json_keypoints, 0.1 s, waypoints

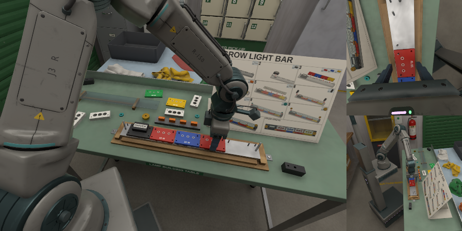R 103 -454 54, 1 0 -100, -78 63 0, 66. Base. Camera -132 -162 509, 62 -35 -71, -48 -88 1
{"arm": {"points": [102.1, -454.4, 173.6, 136.1, -481.5, 53.7, 69.3, -427.3, 53.4]}, "base": [0.0, 0.0, 0.000]}

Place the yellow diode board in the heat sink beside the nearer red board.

{"arm": {"points": [236.2, -458.6, 193.6, 272.5, -487.7, 73.8, 201.1, -429.7, 73.4]}, "base": [0.2, 0.0, 0.000]}
